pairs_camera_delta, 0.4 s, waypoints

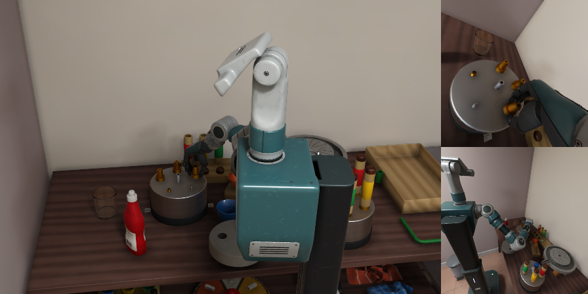R -84 87 1928, -1 86 50, -85 -27 45, 22, tips 14 28 124, 24 66 125, 6 64 125, -9 40 59, -21 39 53. Base. Camera 2010, 1 -86 -51

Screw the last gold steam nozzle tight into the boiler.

position x=-1 y=-1 z=+0 rotation rx=-0.4 ry=+42.8 rz=+25.5 grip=-14 thumb thumb_x=+5 thumb_y=+18 thumb_z=-5 index index_x=-2 index_y=-9 index_z=-2 middle middle_x=+0 middle_y=-5 middle_z=-2 ring ring_x=+0 ring_y=+1 ring_z=-1 little little_x=+0 little_y=+1 little_z=-1 | base forward=+0 left=+0 turn_left=+0.0
